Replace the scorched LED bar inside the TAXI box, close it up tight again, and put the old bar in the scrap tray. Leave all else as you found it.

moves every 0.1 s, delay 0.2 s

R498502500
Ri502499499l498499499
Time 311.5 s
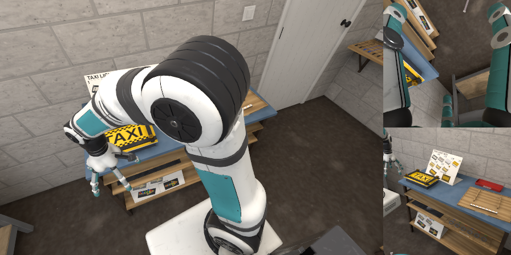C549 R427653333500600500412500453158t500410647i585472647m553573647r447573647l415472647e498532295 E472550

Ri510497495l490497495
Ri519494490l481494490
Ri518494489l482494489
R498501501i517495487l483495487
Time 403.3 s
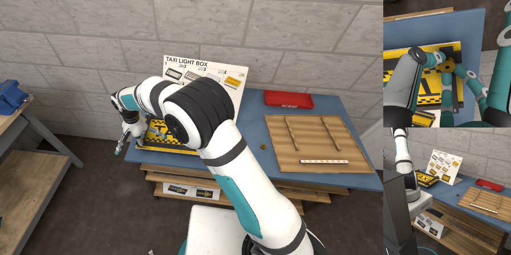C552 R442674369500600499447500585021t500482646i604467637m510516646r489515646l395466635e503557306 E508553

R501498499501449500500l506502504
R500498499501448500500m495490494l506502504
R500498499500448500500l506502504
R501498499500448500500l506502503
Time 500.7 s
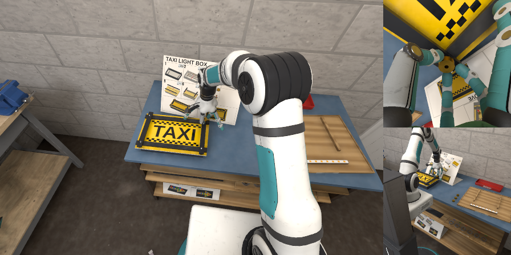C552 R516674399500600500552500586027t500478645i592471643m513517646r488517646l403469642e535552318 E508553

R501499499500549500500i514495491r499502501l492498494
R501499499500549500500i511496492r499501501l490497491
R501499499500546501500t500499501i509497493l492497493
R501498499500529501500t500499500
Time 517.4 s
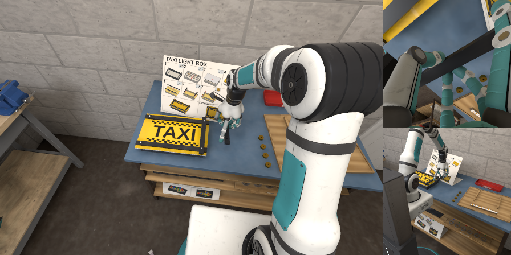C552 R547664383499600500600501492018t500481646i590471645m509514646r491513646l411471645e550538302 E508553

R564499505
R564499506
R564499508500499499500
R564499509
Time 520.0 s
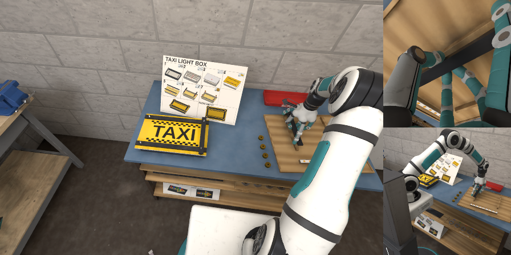C552 R628682391500600500600500498019t500481646i590471645m509513646r490513646l411471645e585563319 E508553

R499512500
R499510500
R500506500500500500500
R500502499
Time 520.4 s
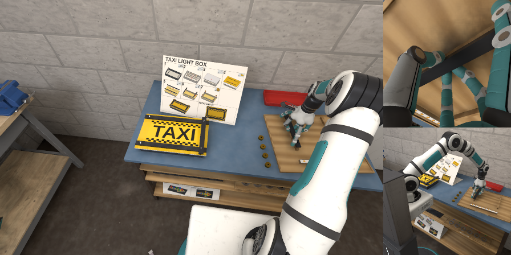C552 R628688392499600499600501499019t500481646i590471645m509513646r490513646l411471645e586566321 E508553

Rt500519489m499487495r502485493
hold
hold
Rt500510495m499494497r502492497
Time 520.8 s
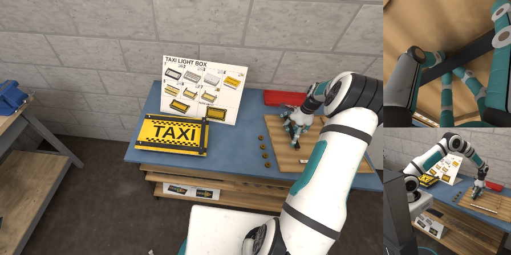C552 R628689392499600499600501499019t500481646i590471645m510513646r490513646l411471645e586567321 E508553

Rt500499500m500500499r501500500
Rr500500499
Rm501500500r499500500
Rt500500499m501501500r499501499
Rt500500499
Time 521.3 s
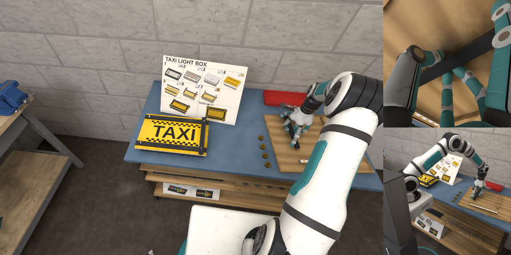C552 R628689392499600499600501499022t500479647i590471645m510514646r490514647l411471645e586567321 E508553

Rt500496500i501500499m504504500r496504500l498499499
Rt500494500i512496493m505506500r495506500l489496494
Rt500495500i513496492l484495491
Rt500499500i513496492l485495490
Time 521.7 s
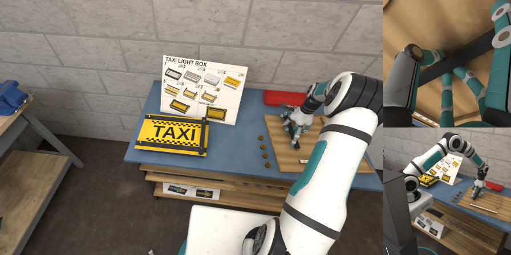C552 R628689392499600499600501499028t500476647i590470644m512517646r488517646l409471644e586567321 E508553

R499495499500499500500i511496492l488496491
R499488499i509497493l492497493
R492479498500492500500i507498494l495498495
R482470497500480500500l497499497
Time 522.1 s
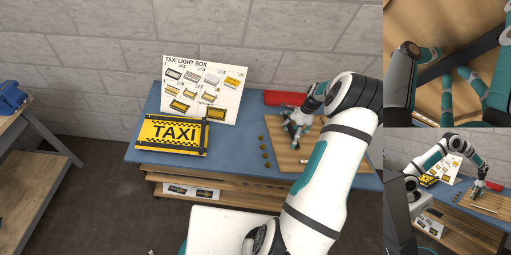C552 R628688392499600499600501500036t500474647i607465634m515521646r485521646l391465633e586566320 E508553

R471464496500470500500
R463461495501462500500
R457465494500459501500
R454475493500461501500
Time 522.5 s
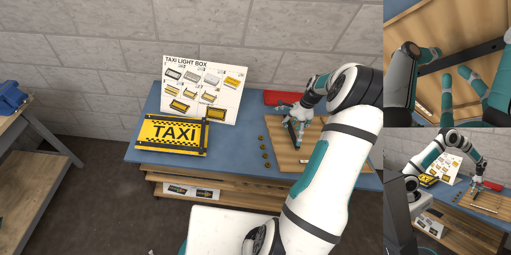C552 R619675391499600499595501532036t500474647i612464630m515521646r484521646l388463629e578554315 E508553

R453487493500464501500
R454494494500466500500
R455497494500468500500
R456499494500469501500
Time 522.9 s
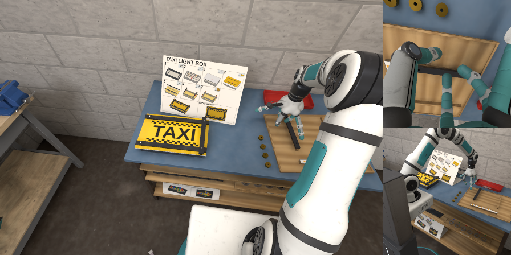C552 R599666389500600499562501578036t500474647i612464630m515521646r484521646l387463629e568546310 E508553

R456499493500469501500
R455499493500469501500
R455498493500469501500
R456499493500469501500
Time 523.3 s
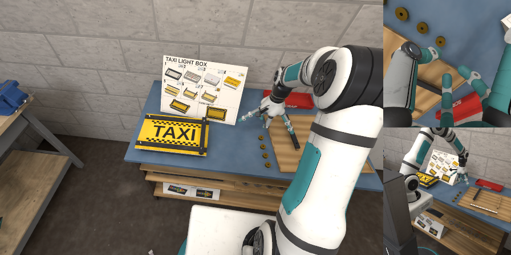C552 R580666387500600499519501598036t500474647i612464630m515521646r484521646l387463629e560542307 E508553

R456499494500469500500
R456499494500469500500
R456498494500469501500
R456498493500469501500
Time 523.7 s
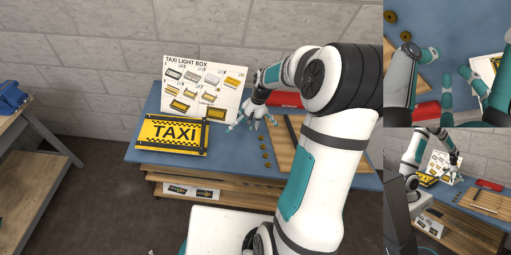C552 R561666385501600499473501596036t500474647i612464630m515521646r484521646l387463629e552540305 E508553

R456499493500469501500
R456499493500469501500
R456499494500469501500
R456498494500469501500
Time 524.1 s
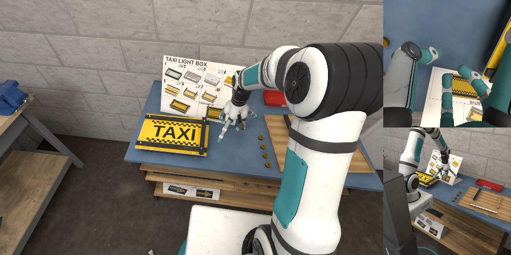C552 R541666382500600499433501574036t500474647i612464630m515521646r484521646l387463629e545539303 E508553

R457498494501469501500
R458499494501470501500
R465499494500475500500
R475499496500483500500
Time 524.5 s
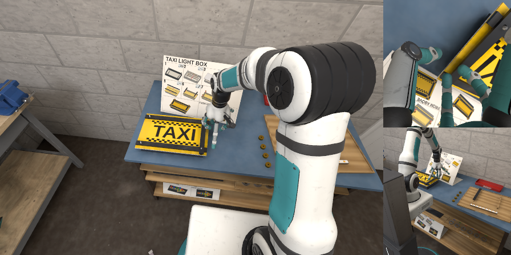C552 R522665380500600500407500536036t500474647i612464630m515521646r484521646l387463629e538539302 E508553

R487499497500490501500
R496499498
hold
hold
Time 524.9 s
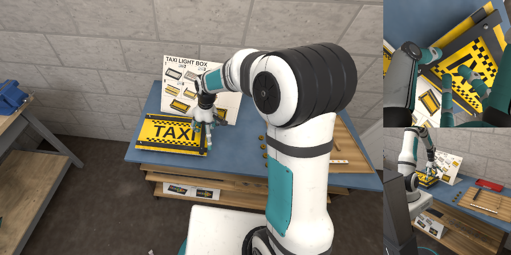C552 R513665379500600500401500513036t500474647i612464630m515521646r484521646l387463629e536539302 E508553

hold
hold
R502499499
hold
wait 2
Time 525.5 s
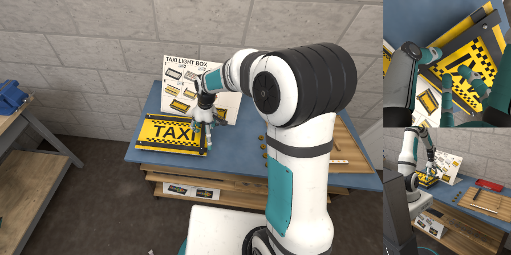C552 R513665379500600500401500513036t500474647i612464630m515521646r484521646l387463629e536539302 E508553

R501506499
R501515499
R501522499
R501523499
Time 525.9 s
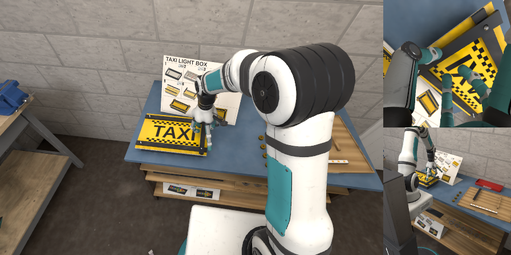C552 R513668379500600500401500513036t500474647i612464630m515521646r484521646l387463629e535541304 E508553

R501519499
R501513498
R501506498
hold
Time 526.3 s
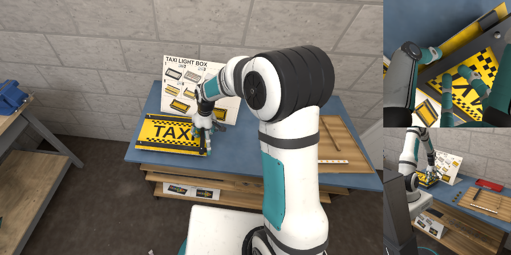C552 R513677379500600500401500513036t500474647i612464630m515521646r484521646l387463629e534544308 E508553

hold
Rt500502500r501500501
Rt500505500m498497501r503497501
Rt500505500
Rt500505500m497496500r503495500
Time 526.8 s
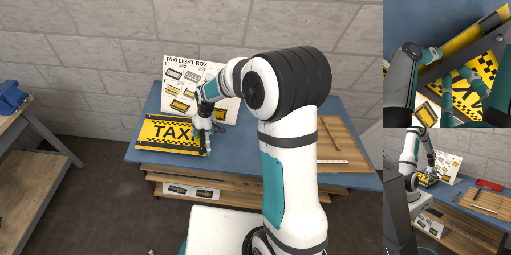C552 R513678379500600500401500513034t500476647i612464630m515521646r485521647l387463629e534544308 E508553

Rt500505500m497495500r504495500
Rt500505500m497495500r504495500
Rt500501500m497495500r501498499
Rt500504498m498497498r503495497
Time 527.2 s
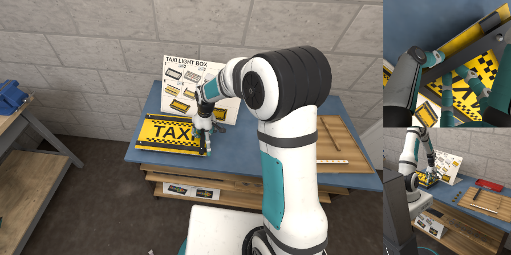C552 R513677379500600500401500513024t500481647i612464630m512516647r489516648l387463629e534544308 E508553

Rt500511494i496501503m495493495r506491494l504501504
Rt500518490i494502505m492489492r508487492l506502505
R500498499t500519489i494502505m492488492r508486492l506502505
R500495500i494502505m493487492l506502505
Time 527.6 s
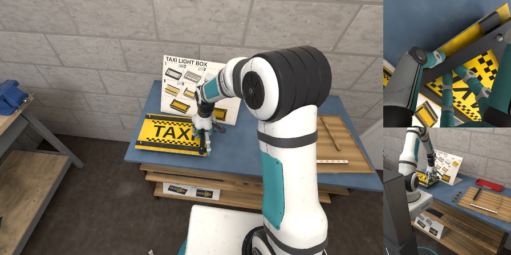C552 R513678379500600500401500513020t500482647i609465632m510515646r490515647l390464632e534544308 E508553

R500490500i494502505l506502505
R501484499500499499500i494502504r507486492l506502504
R502479499i494502504l506502504
R509474500i493502504l506502504
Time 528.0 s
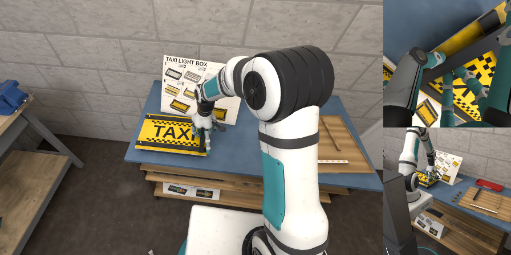C552 R513674379500600500401500513019t500483647i602467638m510515646r491515647l398467638e534543307 E508553

R520472501i493502504m494487493l507502504
R540481502i493502504r506486492l507502504
R557492503500499500500i493502503
R565498504m495487492l505502502
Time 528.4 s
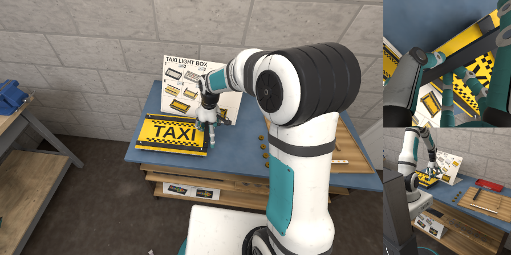C552 R522664380501600500401501512019t500482647i594469643m510515646r491515647l406469643e539539302 E508553

R566498505500499500500
R566499504500499500500
R567499504
R567499504500499499500
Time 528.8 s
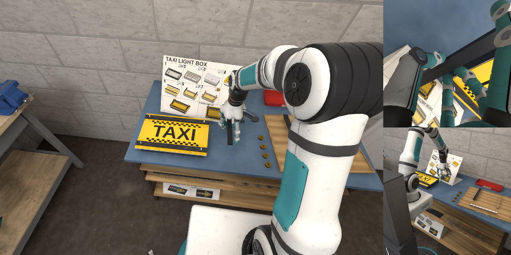C552 R549664382500600500401500511019t500482647i589471645m510515646r491515647l411471645e549538302 E508553

R567499505500498499500m495487493r505485492
R566499505
R566499505501499499500
R566498504501499499500
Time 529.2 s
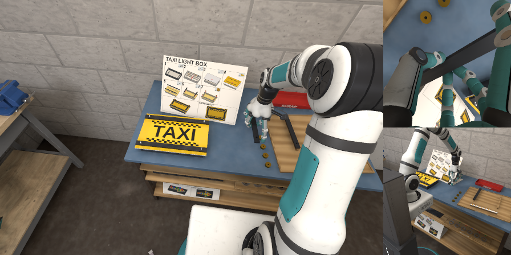C552 R578664384500600500400500509019t500482647i589471645m510515646r490515647l411471645e560540304 E508553

R566498504500499499500
R566499505500499499500m496486493r505485492
R566499504500499500500
R566499504500499500500
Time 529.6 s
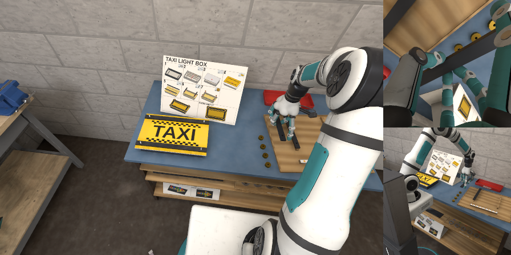C552 R606664386500600500400500507019t500482647i589471645m510515646r490515647l411471645e571546308 E508553

R566499504501499499500
R566499505501498499500
R565498504
R565499504500499499500
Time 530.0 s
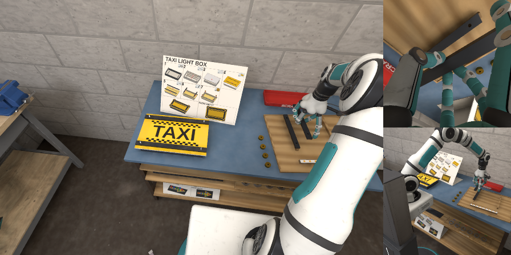C552 R634664388500600500400500505019t500482647i589471645m510515646r490515647l411471645e584555312 E508553

R564502504500499499500t500518489m497486493r504485492
R558510504
R551520503500499499500
R540529503
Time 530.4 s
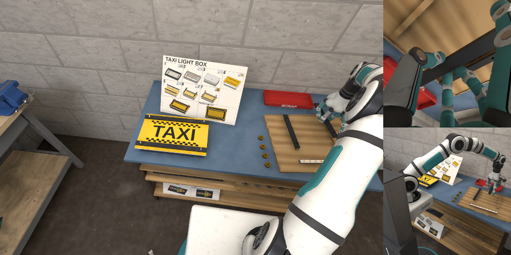C552 R661665390500600500400500503019t500482647i589471645m511514646r490514646l411471645e598571316 E508553

R529533502501499499500
R518527501r503485493
R510518501
R504508500
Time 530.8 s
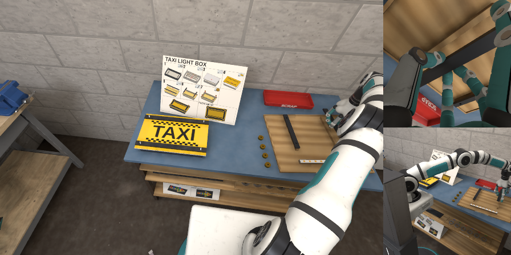C552 R675678391500600500400500502019t500482647i589471645m511514646r490514646l411471645e607591319 E508553

hold
R499498500
hold
hold
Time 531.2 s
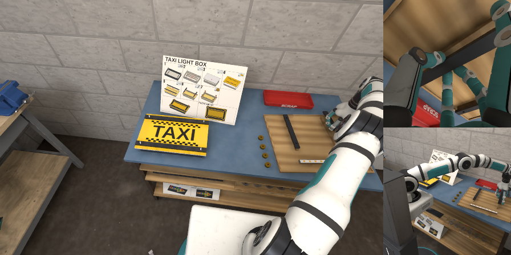C552 R676681391500600500400500502019t500482647i589471645m511514646r490514647l411471645e608594319 E508553

hold
Rt500519488r502484492
R498498499
R497498499
hold
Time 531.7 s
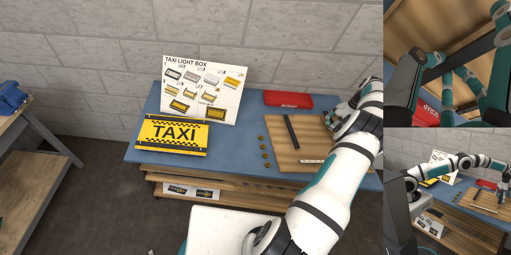C552 R676681391500600500400500502019t500482647i589471645m510514646r490514647l411471645e607593319 E508553

Rm498486494
hold
hold
R499505498501499501500
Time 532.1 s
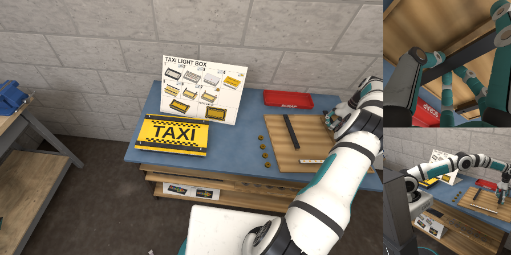C552 R676681391501600500400501502019t500482647i589471645m511514646r490514646l411471645e607593319 E508553

R500511497502499501500
R500515496
R500513497502500500500
R499510498
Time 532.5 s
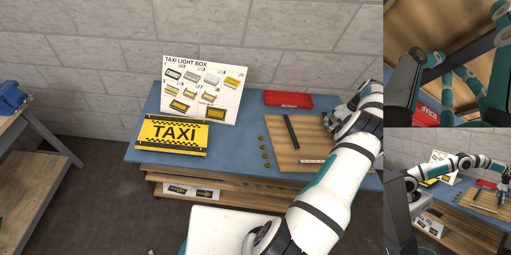C552 R676685391499600502400499501019t500482647i589471645m511514646r490514646l411471645e608594319 E508553

R499506499
R499503499
hold
hold
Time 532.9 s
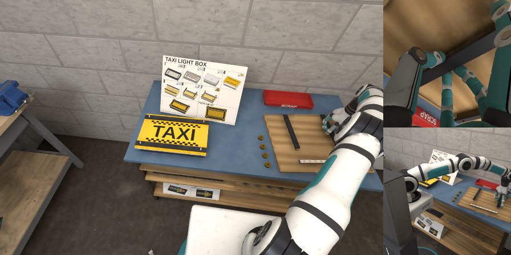C552 R676689390499600503400499501019t500482647i589471645m511514646r490514647l411471645e608595319 E508553

hold
Rt500510495m499493497r501493497
Rt500501500m500499500r500499500
Rt500499500m500501500r499500500
Rm501501500r499500500
Rt500500499r499500499
Rt500499499i502500499r499501499l498499499
Rt500495500i504499498m504504500r496505500l496499498
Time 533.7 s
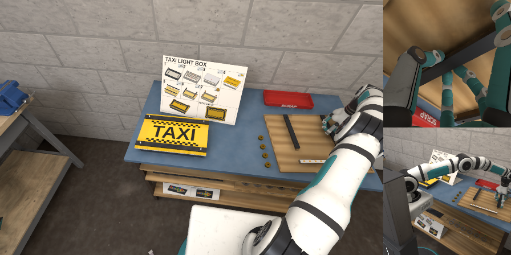C552 R676689390499600503400499501023t500480647i589471645m511516647r489515647l411471645e609595319 E508553

Rt500493500i514496493m506506500r494507500l489496494
Rt500495500i514495492m504505500r496505500l487496492
Rt500499500i515495490r499502500l484495490
R499494499i511496491l487496491
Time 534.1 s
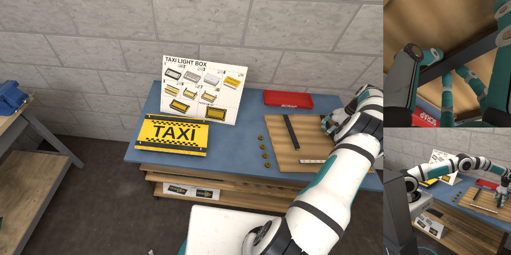C552 R676689390499600503400499501035t500474647i598468641m515520646r485520646l404469641e609595319 E508553

R499486499i508497493l492497493
R499475499
R499464499i503499498l498499498
R499463499
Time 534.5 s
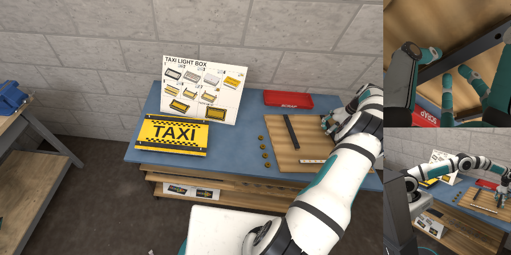C552 R676685390499600503400499501037t500474647i611464631m516521646r485521646l390464632e608592318 E508553

R498470499
R499482499
R499492499
hold
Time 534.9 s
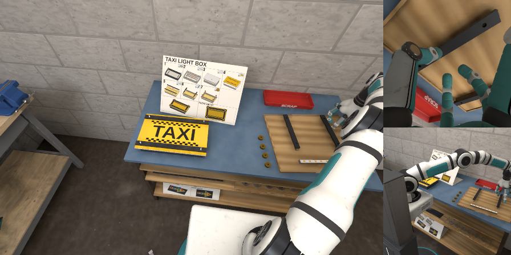C552 R676672390500600503400499501037t500474647i613463629m516521646r485521646l388463630e607586317 E508553

hold
Rt500497501m501502501r498502501
Rt500481505m510514505r489515505
Rt500460505m524533505r476533505
Rt500449500m532544500r468543500
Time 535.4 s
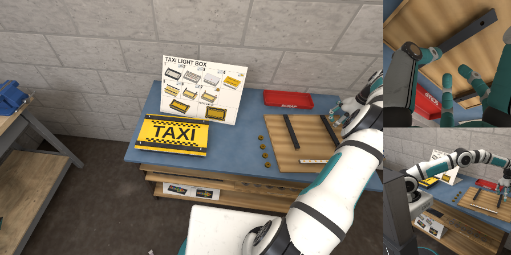C552 R676671390499600503400499501040t500472648i613463629m517523647r484523647l388463630e607586317 E508553

Rt500457495m527537495r473537495
Rt500475494
hold
hold
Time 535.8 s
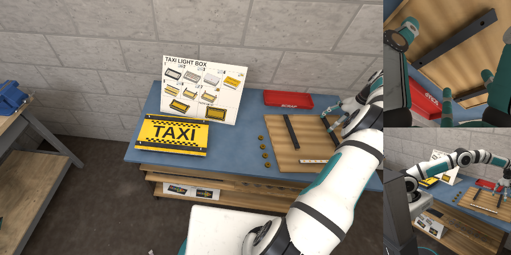C552 R676671390499600503400499501151t500416649i613463629m549567649r451567649l388463630e607586317 E508553

hold
hold
hold
R492493499500502500500t500506500m498498500r502497500
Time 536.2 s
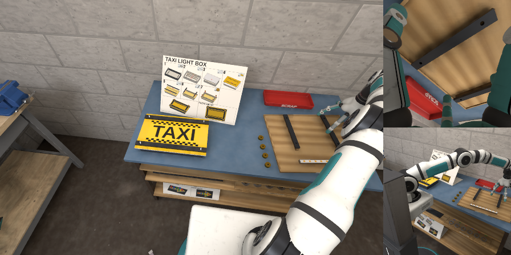C552 R676671390499600503400499501158t500410646i613463629m553572647r447573647l388463630e607586317 E508553

R483487499500505500500t500510500m496495500r504494500
R468485498500508500500t500512500m494493500r505493500
R453488495499512501500t500510500m494492499r506492499
R441492493499514501500t500507500m494492499r506492499
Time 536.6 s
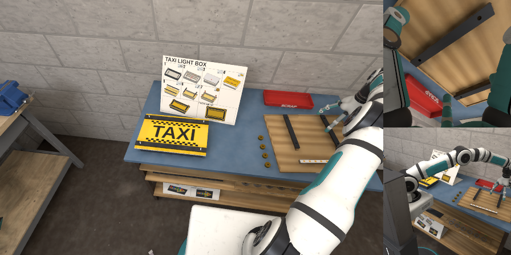C552 R671668390499600503400499506151t500418647i613463629m550568647r451568647l388463630e603577316 E508553

R436496492499515501500t500505500m494492500r506492500
R434499491500515501500t500504500m494491500r506492500
R434499491499515501500t500505500m494491500r506491500
R434499491499516501500t500506500m494491500r507491500
